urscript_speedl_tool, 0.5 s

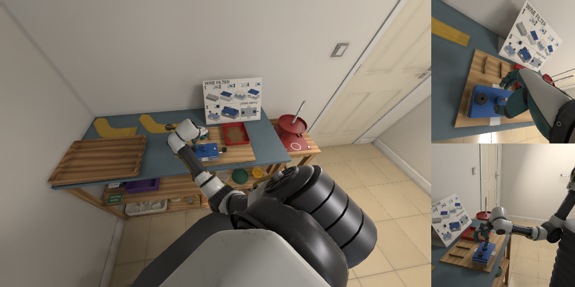R -97 598 515, 0 100 0, 25 0 97, 44, tips 15 17 124, 24 76 125, 6 76 125, -10 40 65, -21 40 59. Base. Head -41 50. Camera 1539, 0 77 64, 100 0 0

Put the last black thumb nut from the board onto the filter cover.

speedl(in_tool([-0.124, 0.061, 0.005, 0.00, 0.00, -0.66]), a=5)
rq_move(139)
set_thumb([0.000, 0.000, 0.000])
set_index([0.000, 0.000, 0.000])
set_middle([0.000, 0.000, 0.000])
set_ring([0.000, 0.000, 0.000])
set_little([-0.001, -0.002, 0.002])
set_base([0.000, 0.000, 0.000])
set_head([0.00, 0.00])
